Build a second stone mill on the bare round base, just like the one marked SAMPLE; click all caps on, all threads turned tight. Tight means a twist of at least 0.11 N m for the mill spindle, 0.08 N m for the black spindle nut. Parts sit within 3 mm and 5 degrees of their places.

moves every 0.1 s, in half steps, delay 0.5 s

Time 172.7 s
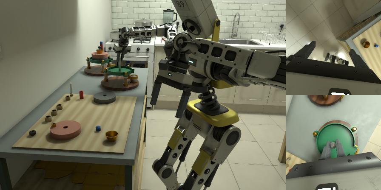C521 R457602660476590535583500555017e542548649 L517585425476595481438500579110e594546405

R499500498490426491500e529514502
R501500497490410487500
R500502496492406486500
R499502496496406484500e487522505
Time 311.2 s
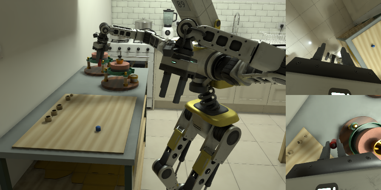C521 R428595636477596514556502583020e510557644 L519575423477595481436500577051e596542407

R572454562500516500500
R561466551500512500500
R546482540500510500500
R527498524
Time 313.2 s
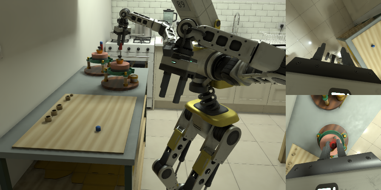C521 R458577673483597519577501564020e535547648 L519575423477595481436500577051e596543407

hold
R500514500
R500530500
R500542500e506514504
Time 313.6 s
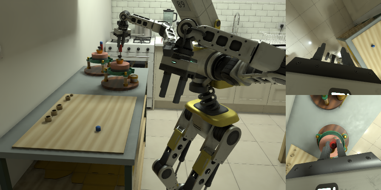C521 R458580673483597519577501564020e535547648 L519575423477595481436500577051e596543407

R500544500e506516504
R499540498
R502532499
R500520500
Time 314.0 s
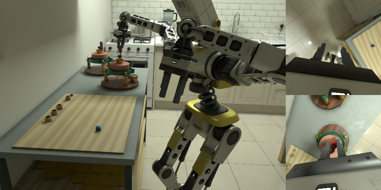C521 R458583673483597519577501564020e536548648 L519575423477595481436500577051e596543407

R500512500500500500514
R500506500
R500502500
hold
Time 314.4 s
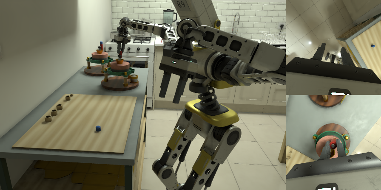C521 R458592673483597519577501564020e537550649 L519575423477595481436500577051e596543407

R500498500
R500480500
R500460500
R501450497
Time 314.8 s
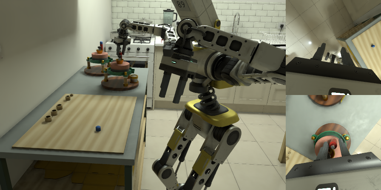C521 R458594673483597519577501564034e538551649 L519575423477595481436500577051e596543407

R499452492
R498464473
R498478447500500500503e500500500
R499494421
R498510402
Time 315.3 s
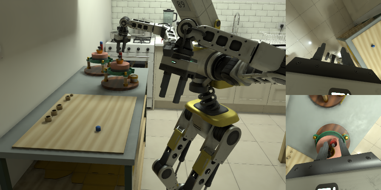C521 R458588673483597519577501564034e537550649 L519575423477595481436500577051e596543407

R497520396
R497526394498498501500
R496528396
R496530396e466514501
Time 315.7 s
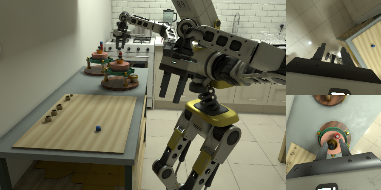C521 R458581664482596520577501564037e536548648 L519575423477595481436500577051e596543407

R497530396e457518500
R497530396e449516496
R497530396499498498500e439514492
R496530396e426524486
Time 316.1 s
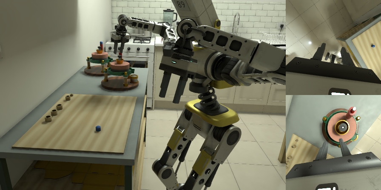C521 R457586642482596519576501565037e536548648 L519575423477595481436500577051e596543407

R496530396
R497528396
R497528396
R497530396
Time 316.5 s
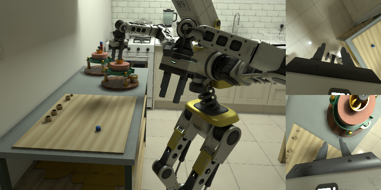C521 R456592619482596519576501565037e527551648 L519575423477595481436500577051e596542407

R496530396500498500500
R496530396e412558425
R497530396e424532422
R497528396e431516418
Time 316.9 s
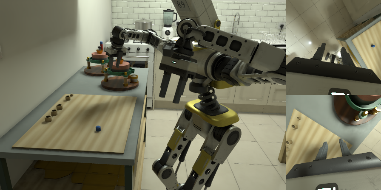C521 R455599596482597519576501565037e509558644 L519575423477595481436500577051e596543407

R497530396e438514415
R497530396e446502418
R497528396497498499500e454488415
R498528397e460478415
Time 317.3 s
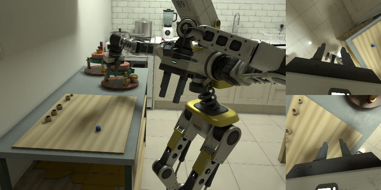C521 R454605573482597519575501566037e488573630 L519575423477595481436500577051e596542407

R497530396500498500500e465472411
R497530396e471470406
R497528396e479464403
R496528398498498501500e488484404
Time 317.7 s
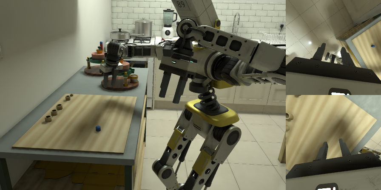C521 R453612547482597519575500566037e471575607 L519575423477595481436500577051e596542407

R496530398e496506403
R498532397e503514400
R496534398
R497534405497498499500
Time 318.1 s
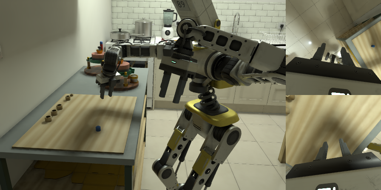C521 R453618527482596520574500567037e466570591 L519575423477595481436500577051e596542407

R498532425
R499530449
R499522470
R500516485
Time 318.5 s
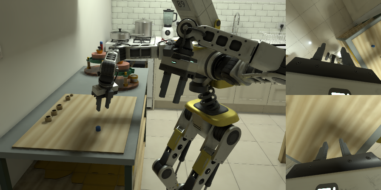C521 R452624505482596520574500567037e464569569 L519575423477595481436500577051e596542407

hold
hold
hold
R490506508
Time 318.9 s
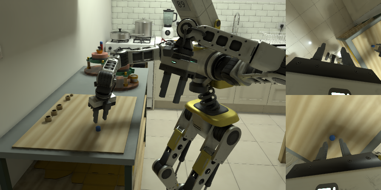C521 R451631491482597519574500568037e468572553 L519575423477595481436500577051e596542407

R483514517
R484524519502500499500
R489532515
R493534509
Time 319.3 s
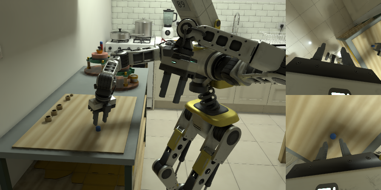C521 R451632489482597519574501568037e469574551 L519575423477595481436500577051e596542407

R495530504
R498520501
R502514499
hold
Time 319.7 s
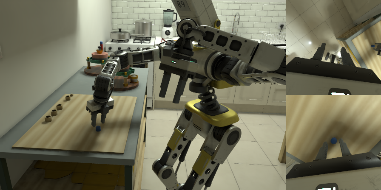C521 R448637493482597519574500568037e468576553 L519575423477595481436500577051e596542407

hold
R500500500500500500463
hold
hold
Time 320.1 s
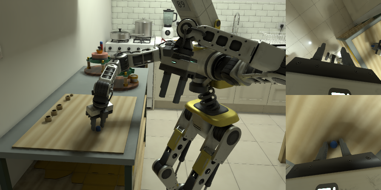C521 R448642493482597519574500568037e468578553 L519575423477595481436500577051e596542407

hold
hold
hold
R499484503
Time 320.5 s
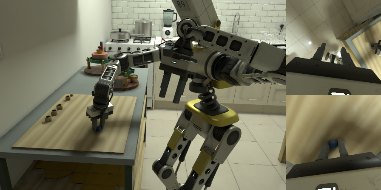C521 R448642493482597519574500568022e469578553 L519575423477595481436500577051e596542407

R500466511
R502450538
R505446567
R506448586
R506454597
R506460603
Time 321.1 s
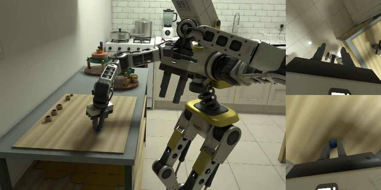C521 R448640494482597519573500568022e468578554 L519575423477595481436500577051e596542407

R508464607502502499500
R508466607
R507466605
R507466605501502497500
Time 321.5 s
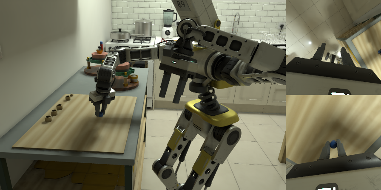C521 R449629509482597519573501568022e465572568 L519575423477595481436500577051e596542407

R508468607
R508468607
R507466605
R505466605500502500500
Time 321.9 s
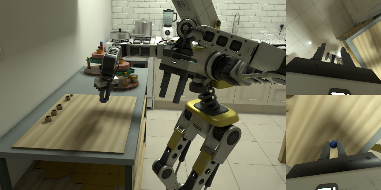C521 R450621532482596519574501567022e465568590 L519575423477595481436500577051e596543407

R507468605
R507466605
R507466605
R507466605502502499500
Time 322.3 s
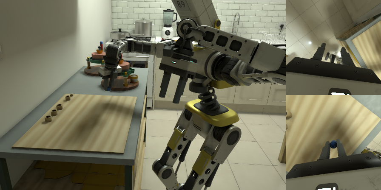C521 R452614555483597519574500567022e473566612 L519575423477595481436500577051e596543407

R507468605
R506468603
R506466603e576512539
R507466605e569518529 Le497504499
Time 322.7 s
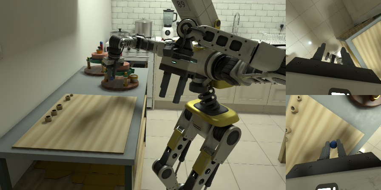C521 R454606577483597519575501566022e488565631 L519575423477595481436500577051e596543407

R506466603500502500500e563512524
R506468603e562494521
R507468605e562480516 Le500500500
R507466605503502501500e560470511
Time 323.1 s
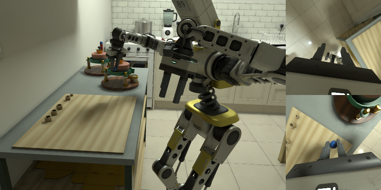C521 R456599600483597519575500566022e506565643 L519575423477595481436500577051e596543407

R507466605e554462507
R506468603e550450502
R506468603e544446498
R506470603e533456496
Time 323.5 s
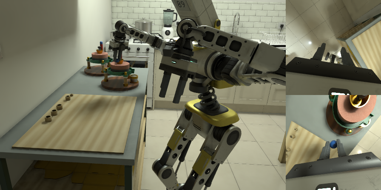C521 R458592623483597519576500565022e521567648 L519575423477595481436500577051e596543407

R507474598
R505484582501502502500
R505494561
R501502536
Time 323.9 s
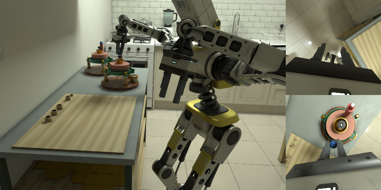C521 R459585646484597520576500565022e533558650 L519575423477595481436500577051e596543407

R500506517
hold
R501502502
hold
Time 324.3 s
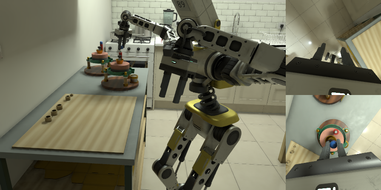C521 R461580666483597520577501564022e537552649 L519575423477595481436500577051e596543407

hold
R489506511
R480512521499500498500
R483516517
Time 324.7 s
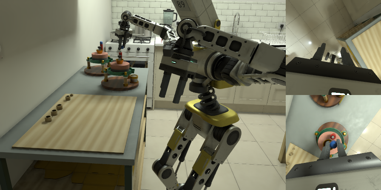C521 R461580669483596520577500564022e538552649 L519575423477595481436500577051e596543407

R491518510
R498518505
R498518501
R500516500
R502512499
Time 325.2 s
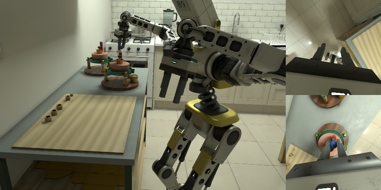C521 R459582672484597520577500564022e535552649 L519575423477595481436500577051e596543407

R500506500
hold
hold
hold
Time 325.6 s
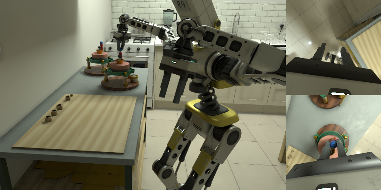C521 R458586673484597520577500564022e535553649 L519575423477595481436500577051e596543407

R500500500500500500511
hold
hold
hold
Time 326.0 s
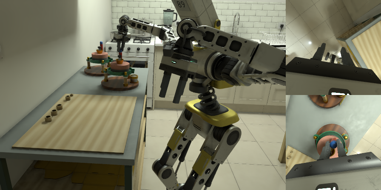C521 R458587673484597520577500564022e535553649 L519575423477595481436500577051e596543407

R500498500
R500486500
R500474500
R499474498
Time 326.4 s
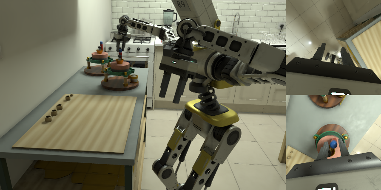C521 R458587673484597520577500564033e535553649 L519575423477595481436500577051e596543407

R500482500
R497492503e487504501
R494500507
hold
hold
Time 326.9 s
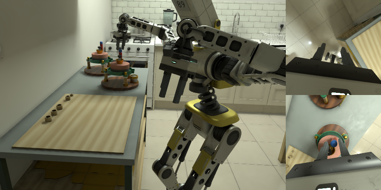C521 R458583673484597520577500564033e534552649 L519575423477595481436500577051e596543407

R500500500500500500467
hold
hold
hold
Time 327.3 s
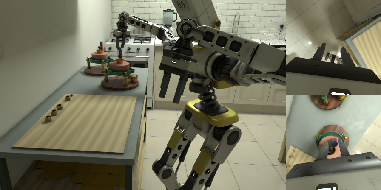C521 R457582674484597520577500564033e533553649 L519575423477595481436500577051e596543407

hold
R500504500
R500508500
R500508500
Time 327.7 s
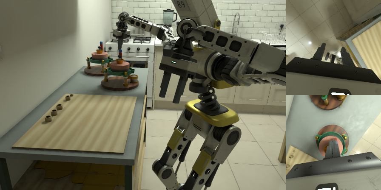C521 R457582674484597520577500564000e533553649 L519575423477595481436500577051e596543407

R500506500
R500508500
hold
hold
hold
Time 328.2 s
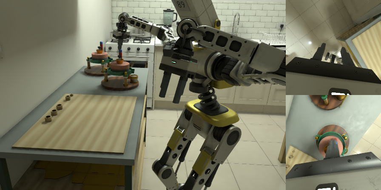C521 R457583674483597520577500564000e533553649 L519575423477595481436500577051e596543407

R501516502
R501524502
R498528501
R496532501
R497534503
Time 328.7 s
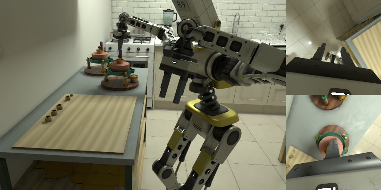C521 R457583674483597520577500564000e533553649 L519575423477595481436500577051e596543407

R497532503
R495524504
R494516502
R496512501
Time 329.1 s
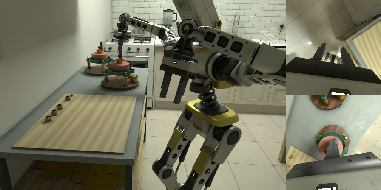C521 R457584673482596520577501564000e534553649 L520575423476595481436500577051e596543407

R496508501
R498506501
hold
hold
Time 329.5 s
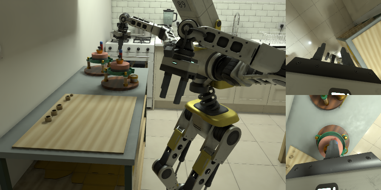C521 R457584673483596520577501564000e534553649 L520576423476595481436500577051e596543407

R500488500
R501470497500500500540
R513454484503500501540
R528448467506500504540e529474497
R546452447507500508519e562462493
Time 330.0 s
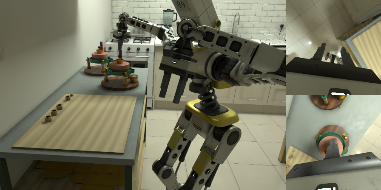C521 R457583674483597520577500564000e533553649 L519575423477595481436500577051e596543407

R559460432510500509500e579460488
R565470425510500509500
R563478426510500509500
R551492439507500508500
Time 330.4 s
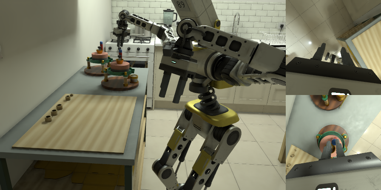C521 R459576671483596521577500564040e536549648 L519575423477595481436500577051e596543407

R538502455504500505500e532518498
R522508474503500501500e514522503
R509510490
R503508497500500500500
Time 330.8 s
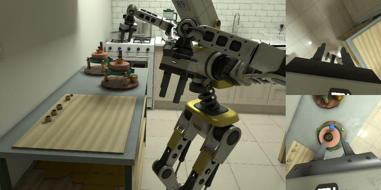C521 R470569658477593528577500564050e549544646 L519575423477595481436500577051e596543407

hold
R500500500
hold
hold
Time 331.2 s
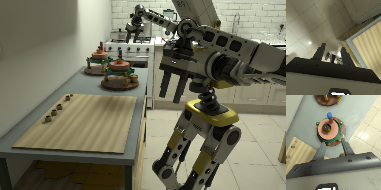C521 R478568648473591533577500564050e557547645 L519575423477595481436500577051e596543407

hold
hold
hold
hold
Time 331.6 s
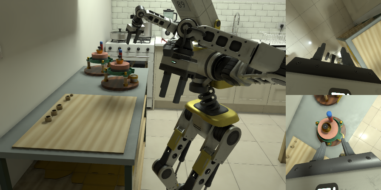C521 R479569648473591533577500564050e558547645 L519575423477595481436500577051e596543407

hold
hold
hold
hold
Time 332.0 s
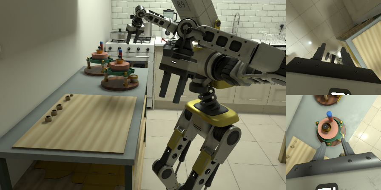C521 R479569648473591533577500564050e558547645 L519575423477595481436500577051e596543407

hold
hold
hold
hold
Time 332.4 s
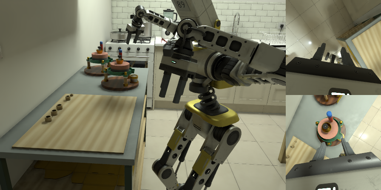C521 R478569648473591533577500564050e558547645 L519575423477595481436500577051e596543407

done
